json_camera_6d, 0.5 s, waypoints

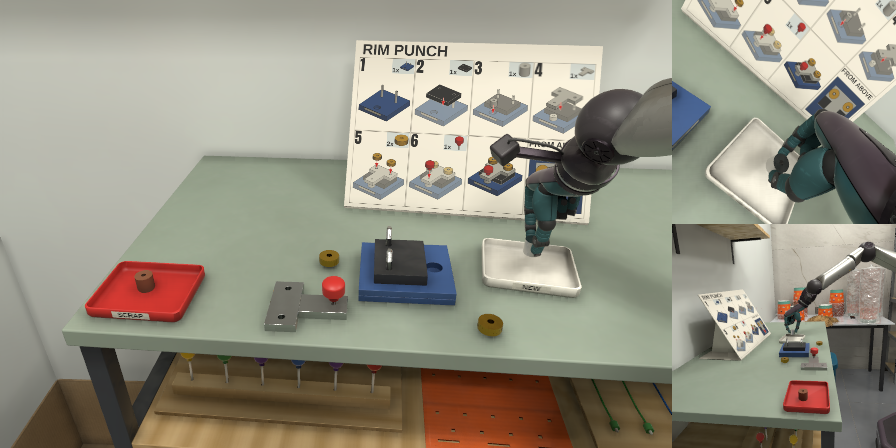R 283 22 728, 1 87 50, 8 -50 86, 9, tips 16 29 124, 15 62 126, 7 45 63, -10 43 56, -22 42 51. Camera 444, -1 -86 -50
{"arm": {"position": [0.283, 0.022, 0.728], "rotation": [-0.997, -0.033, 0.069, 0.076, -0.501, 0.862], "gripper": 0.009, "thumb": [0.016, 0.029, 0.124], "index": [0.015, 0.062, 0.126], "middle": [0.007, 0.045, 0.063], "ring": [-0.010, 0.043, 0.056], "little": [-0.022, 0.042, 0.051]}}

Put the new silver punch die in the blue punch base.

{"arm": {"position": [0.215, 0.009, 0.710], "rotation": [-0.997, -0.033, 0.069, 0.076, -0.501, 0.862], "gripper": 0.000, "thumb": [0.017, 0.045, 0.120], "index": [0.018, 0.047, 0.121], "middle": [0.007, 0.045, 0.063], "ring": [-0.010, 0.043, 0.055], "little": [-0.021, 0.041, 0.052]}}
